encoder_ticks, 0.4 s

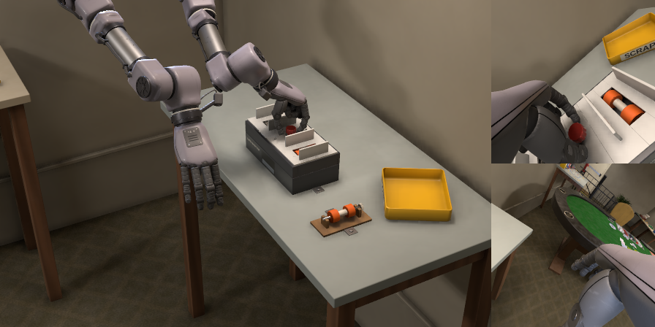R joints 41 -18 26 147 35 -151, 621 44 166, 0 0 -100, 100 0 0, 96, tips 15 -12 123, 26 105 124, 5 106 125, -16 106 122, -40 102 103. L joints -1 -4 70 -42 -75 103, 373 341 104, -1 -1 -100, 0 -100 1, 19, tips 14 -23 124, 23 -70 126, 5 -43 68, -11 -41 60, -27 -39 54. Torso joints 761. Base. Camera 1946 -332 1124, -79 28 -55, 35 94 -2
2515,1842,2347,3724,2447,331,96,15,-12,123,26,105,124,5,106,125,-16,106,122,-40,102,103,2040,2002,2848,1565,1194,3225,19,14,-23,124,23,-70,126,5,-43,68,-11,-41,60,-27,-39,54,761,0,0,2048

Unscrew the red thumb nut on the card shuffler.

2516,1842,2344,3722,2445,333,96,15,-12,123,26,105,124,5,106,125,-16,106,122,-40,102,103,1894,2081,3006,1745,1562,2628,19,14,-23,124,22,-70,126,5,-43,74,-11,-40,65,-27,-38,59,761,0,0,2048
